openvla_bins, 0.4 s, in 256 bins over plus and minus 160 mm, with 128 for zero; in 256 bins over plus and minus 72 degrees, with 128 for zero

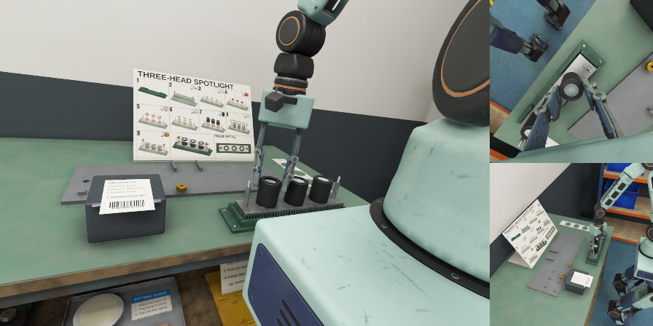R 57 34 522, -15 93 33, -97 -20 11, 47. Base. Camera 291, 15 -93 -33

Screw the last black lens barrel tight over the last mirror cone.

128 128 128 117 194 151 73 128 128 128
